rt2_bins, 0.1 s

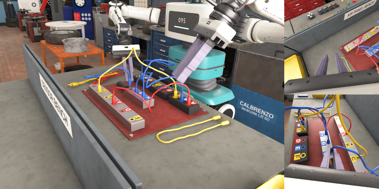R 401 -50 969, 21 58 -79, 94 -35 0, 13. L 482 384 1133, 51 -23 -83, -41 -91 0, 30. Base. Camera 890 839 1342, -49 -77 -41, -85 53 1

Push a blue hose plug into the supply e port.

0 128 128 128 128 128 128 255 128 128 128 128 128 128 196 128 128 128
